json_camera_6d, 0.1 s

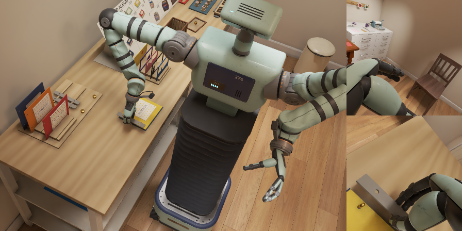R -201 18 1617, -2 48 88, -47 77 -44, 16, tips 12 25 104, 20 53 105, 5 53 105. L 233 189 957, -86 51 2, -45 -77 46, 81, tips 13 10 103, 18 -89 104, 3 -89 105. Base. Camera 1322, 11 -63 -76
{"right": {"position": [-0.201, 0.018, 1.617], "rotation": [0.884, 0.420, -0.208, -0.468, 0.768, -0.437], "gripper": 0.016, "thumb": [0.012, 0.025, 0.104], "index": [0.020, 0.053, 0.105], "middle": [0.005, 0.053, 0.105]}, "left": {"position": [0.233, 0.189, 0.957], "rotation": [-0.252, -0.381, -0.889, -0.446, -0.770, 0.457], "gripper": 0.081, "thumb": [0.013, 0.010, 0.103], "index": [0.018, -0.089, 0.104], "middle": [0.003, -0.089, 0.105]}, "base": [0.000, 0.000, 0.000]}

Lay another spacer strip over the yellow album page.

{"right": {"position": [-0.194, 0.011, 1.629], "rotation": [0.872, 0.455, -0.181, -0.486, 0.763, -0.426], "gripper": 0.001, "thumb": [0.013, 0.034, 0.102], "index": [0.019, 0.049, 0.104], "middle": [0.005, 0.049, 0.103]}, "left": {"position": [0.233, 0.188, 0.957], "rotation": [-0.252, -0.381, -0.889, -0.446, -0.770, 0.456], "gripper": 0.081, "thumb": [0.013, 0.010, 0.103], "index": [0.018, -0.089, 0.104], "middle": [0.003, -0.089, 0.105]}, "base": [0.000, 0.000, 0.000]}
